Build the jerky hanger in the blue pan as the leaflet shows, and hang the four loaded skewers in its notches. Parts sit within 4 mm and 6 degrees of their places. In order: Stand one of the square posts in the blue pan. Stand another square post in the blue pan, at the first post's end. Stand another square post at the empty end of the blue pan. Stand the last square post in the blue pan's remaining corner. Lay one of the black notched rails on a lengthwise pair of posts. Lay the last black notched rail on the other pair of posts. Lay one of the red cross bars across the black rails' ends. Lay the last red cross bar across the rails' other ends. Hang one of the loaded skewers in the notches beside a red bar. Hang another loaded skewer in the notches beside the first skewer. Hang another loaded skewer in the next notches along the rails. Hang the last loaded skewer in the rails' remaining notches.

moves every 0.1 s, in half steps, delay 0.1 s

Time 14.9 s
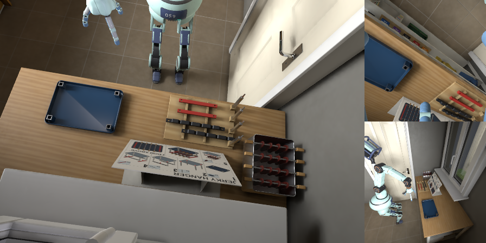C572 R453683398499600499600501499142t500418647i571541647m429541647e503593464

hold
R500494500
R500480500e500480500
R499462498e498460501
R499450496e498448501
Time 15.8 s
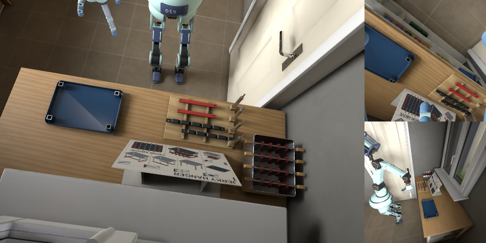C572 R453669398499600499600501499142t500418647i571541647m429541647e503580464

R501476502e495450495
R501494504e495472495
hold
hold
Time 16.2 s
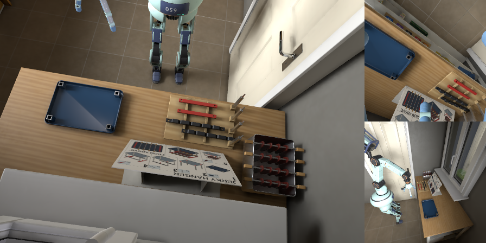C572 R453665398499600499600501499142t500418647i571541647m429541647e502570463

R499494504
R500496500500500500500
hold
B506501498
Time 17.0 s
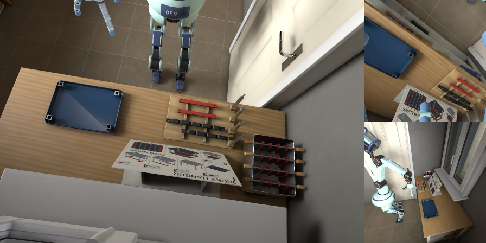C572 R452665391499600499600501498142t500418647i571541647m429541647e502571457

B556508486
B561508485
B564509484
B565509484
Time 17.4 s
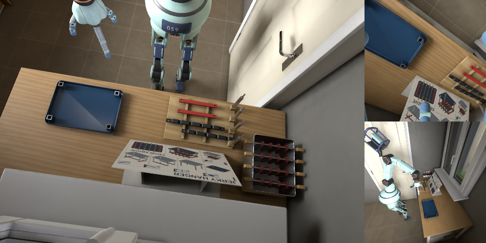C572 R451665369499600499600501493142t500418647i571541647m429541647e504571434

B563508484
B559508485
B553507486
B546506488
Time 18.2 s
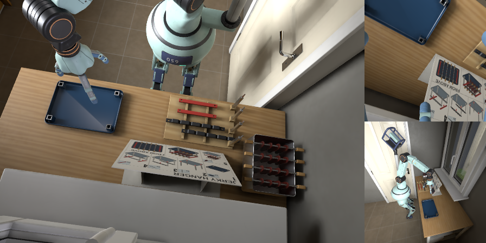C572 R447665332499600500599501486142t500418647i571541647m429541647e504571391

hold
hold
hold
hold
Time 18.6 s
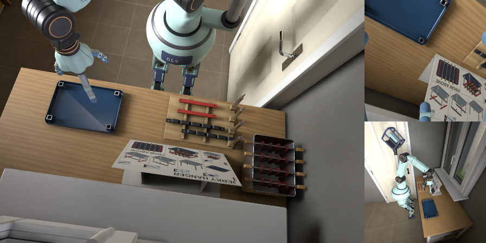C572 R447665333499600499599501486142t500418647i571541647m429541647e504571390

hold
hold
R519504503500506500500t500504500i496498500m504498500
R542510503500514500500t500512500i490494500m510494500
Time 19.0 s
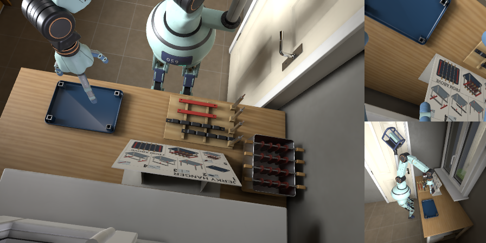C572 R447665333499600499599501486142t500418647i571541647m429541647e504571390

R572514506500522500500i490494500m510494500
R591518509500526500500t500510499i491495499m509495499
R601520509500530500500t500507500i491495500m509495500
R604520510500532500500t500506500i490495500m510495500
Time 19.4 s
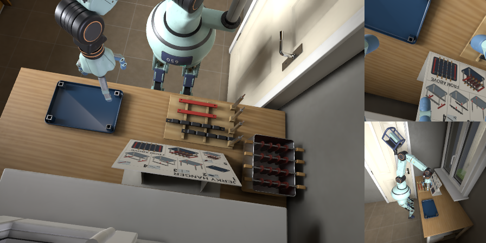C572 R463668334499600499595501469120t500432647i559534647m441534647e511568394

R606522510502532499500t500505500i490494500m510494500
R606522510501532498500t500506500i490494500m510494500
R606522510499534498500t500507500i490494500m510494500
R606522510499534498500t500508500i490494500m510494500
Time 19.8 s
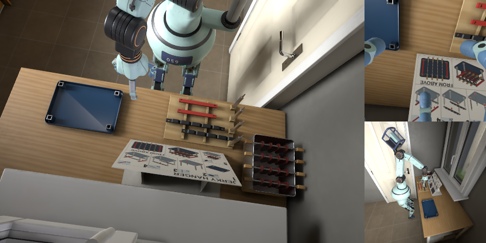C572 R487673336499600500585501447097t500439647i547527647m453527647e519565401

R606522510499532498500t500508500i490494500m510494500
R606522510499532498500t500509500i490494500m510494500
R606524510499532498500t500509500i489494500m510494500
R606524510501532498500t500509500i489494500m511494500
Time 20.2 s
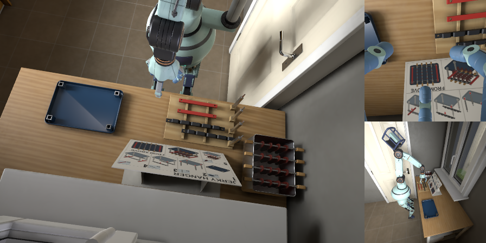C572 R510678338499600500569501427073t500449647i536521647m464521647e523564406

R606522510501532498500t500512500i489494500m511494500
R606524510499534498500t500512500i495497500m505497500
R608524509499534498500t500512500i495497500m505497500
R605522508499532498500t500512500m503498500
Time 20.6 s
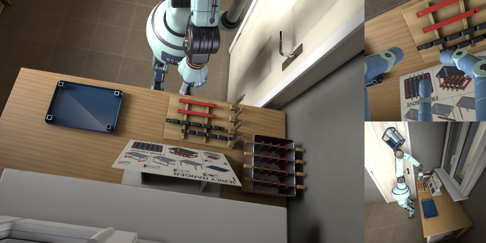C572 R533684340499600500549501413048t500463647i525515647m474515647e525564405

R608522509499532498500t500503499i495497498m506497498
R608522509499532498500t500509497i486492494m514492494
R608524509501534498500t500503499i497498499m503498499
R608526509501534498500t500509498i492495497m507496497
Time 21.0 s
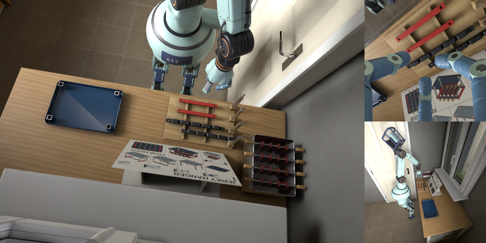C572 R556688342499600500526500404028t500472645i517510644m483510644e529566400

R606528510499534498500t500500502i507504503m493504503
R606530510499532498500
R600532509499530498500
R591532509499530498500
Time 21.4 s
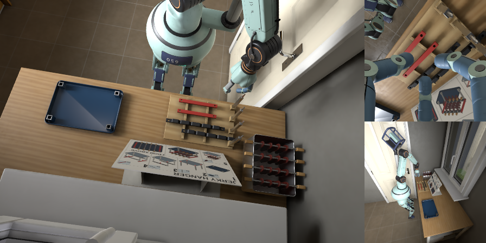C572 R579694344499600500502500400033t500474647i520512646m479512646e539569391

R572526508499524498500
R547516504499514498500
R523508500499506498500
hold
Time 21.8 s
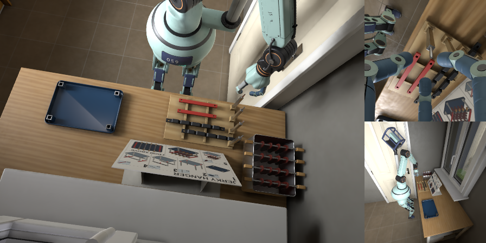C572 R592699346499600500487500401036t500474647i522513646m478513646e549573386

hold
hold
R501524498501502498500t500506500i496498500m504498500
R501546496
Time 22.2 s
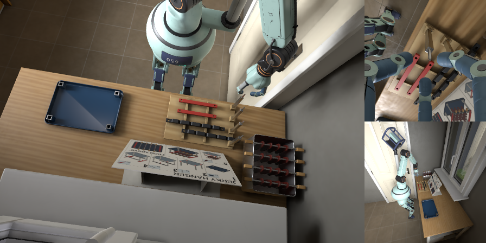C572 R592700345500600500487500401036t500474647i522513646m478513646e549573386

R501558496t500506500i496498500m504498500
R499558498t500506500i496498500m504498500
R498554501t500506500i496498500m504498500
R498548501t500506500i496497500m504497500
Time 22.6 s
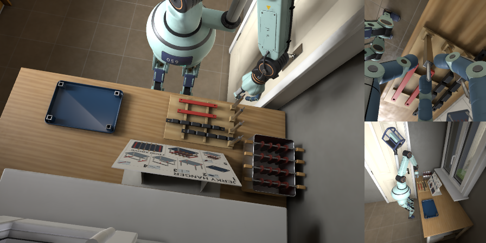C572 R593712345500600501486501401023t500482647i518510647m482510647e555578379

R500536500t500506500i496497500m504497500
R500524500t500506500i496497500m504497500
R500512500t500506500i496498500m504498500
Rt500506500i495498500m504498500
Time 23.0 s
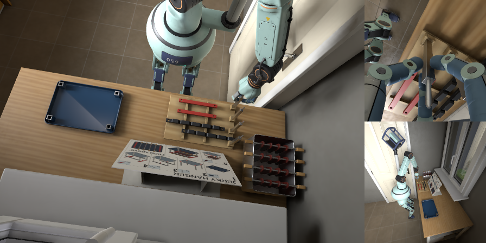C572 R593719345501600500486500401011t500489647i513507647m487507647e559582375

Rt500506500i499500500m501500500
Rt500503498i495498498m505498498
Rt500505496i491495495m509495495
Rt500506495i487493492m513493492
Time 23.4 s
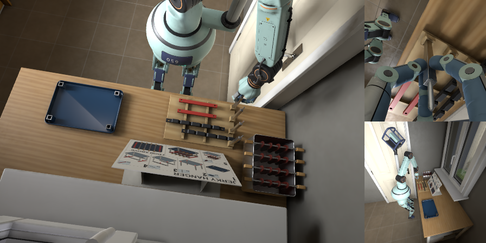C572 R593719345501600500486500401007t500493647i513507647m488507647e559582374

hold
Rm512495494
Ri489495494
hold
R500496500
R500480500
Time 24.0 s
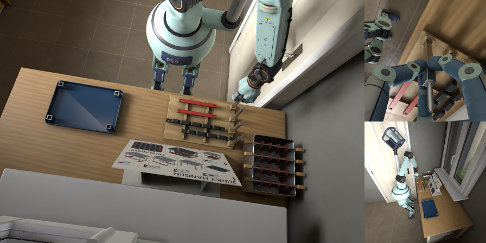C572 R593719345501600500486500401005t500494646i512506646m488506646e559582374

R500464500
R496452501
R487452499
R458464497
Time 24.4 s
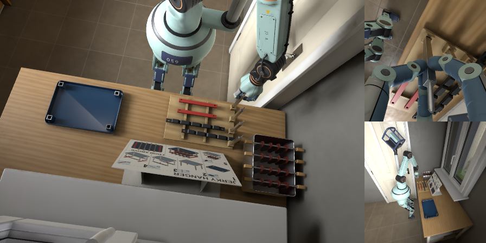C572 R592712345501600500486500401005t500494646i512506646m488506646e556579378

R424478493i488496494m512496494
R404486490
R396490490
R394492490
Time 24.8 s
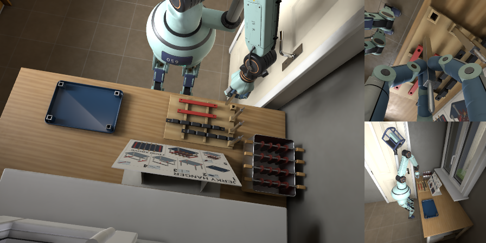C572 R578707344501600500486500401005t500494646i511506646m488506646e545574382

R392492491
R393492493
R393494493
R394494490
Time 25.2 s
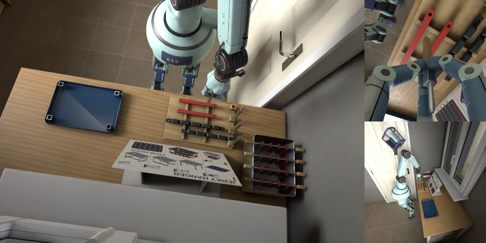C572 R555705342501600500486501401005t500494646i511506646m488506646e534570386

R392494491
R393496493t500505497m513497493
R393496495
R394496499
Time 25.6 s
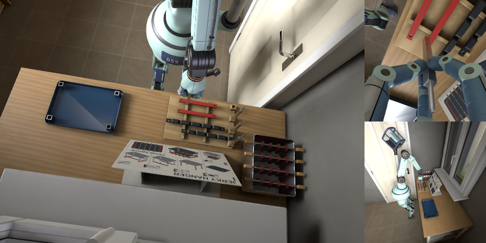C572 R531704341501600500486500401005t500494645i511506646m489506646e526569388

R393498503
R393500511
R393502518498500501500
R392502520t500504498i487497494m512496494
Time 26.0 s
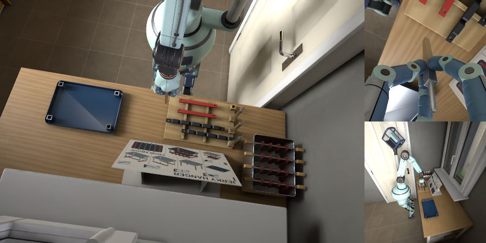C572 R508704342501600500486500401005t500494645i512506646m489506646e519569389

R391502518
R395502517
R395502517
R392500516
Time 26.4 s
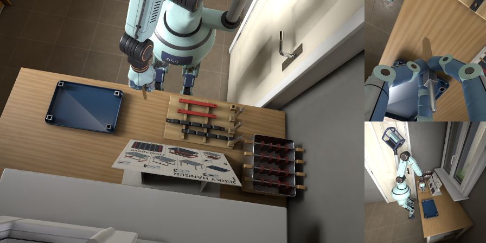C572 R485704346502600499486499401005t500494645i511506646m489506646e511570388

R390502514499500502500
R392502516
R391502516
R391502518
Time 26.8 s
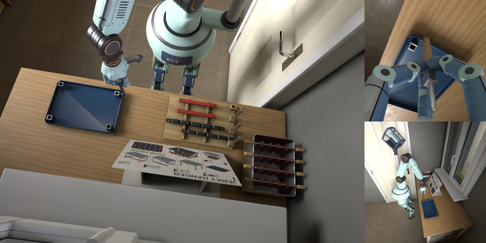C572 R462704350501600499486499401005t500494645i511506646m489506646e501573387

R393504518
R393504519499500502500
R392502520
R393502519t500503499i487496493m513497494
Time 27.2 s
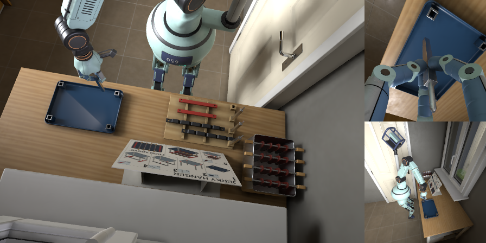C572 R439704354501600498486498401005t500494645i511506646m489506646e488578386

R396502521
R394504521498500501500
R396504521
R400502520499500502500
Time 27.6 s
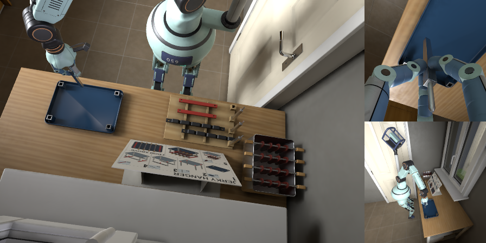C572 R416705359501600497486498401006t500493646i511506646m489506646e475585387

R408502520
R430502516
R455502510i486497493
R478500504
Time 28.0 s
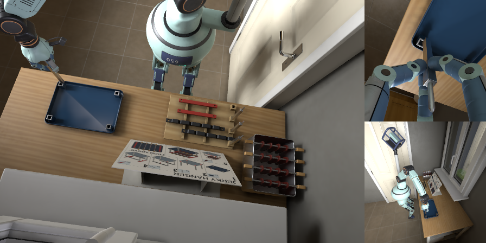C572 R397705364501600497486497401006t500494646i511506646m489506646e464594389

hold
R500500500
hold
hold
